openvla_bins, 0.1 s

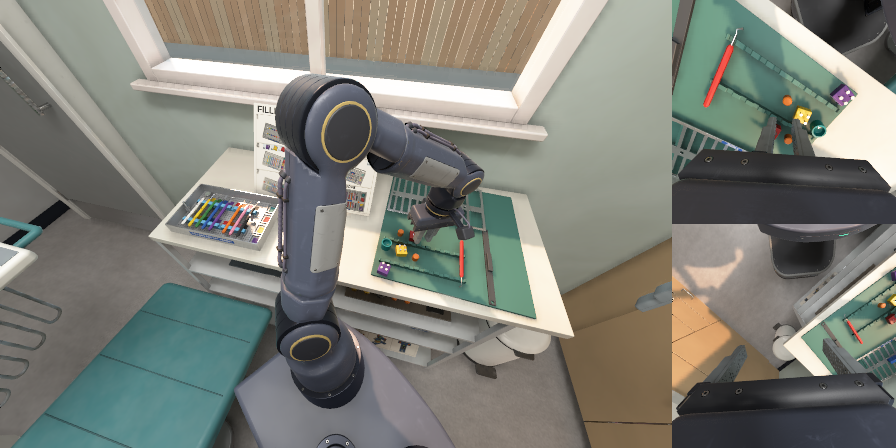R 450 140 286, 0 62 78, -62 -61 49, 110. L 232 37 642, -1 59 80, -98 15 -12, 22. Base. Head 52 52. Camera 621, 0 -62 -78

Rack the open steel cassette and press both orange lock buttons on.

128 128 128 128 128 128 255 149 133 126 128 140 146 50 128 128 128 128 128
